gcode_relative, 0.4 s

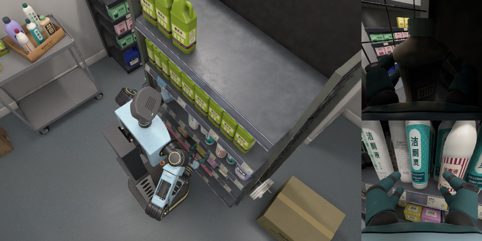R 286 -189 87, 96 27 0, 27 -96 -1, 80, tips 18 -48 131, 19 48 131, -19 48 131, -19 -48 131. L 676 366 141, 57 82 0, 82 -57 0, 79, tips 19 48 131, 19 -47 131, -19 -47 131, -19 47 131. Base. Camera -179 -625 1655, 28 39 -88, 77 -63 -3

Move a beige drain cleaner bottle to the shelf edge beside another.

T1 G91 G1 X-0.3 Y-0.1 Z0.1 A0.0 B0.0 C0.0 S79.9
T2 G91 G1 X0.3 Y-0.6 Z1.8 A0.0 B0.0 C0.0 S63.9
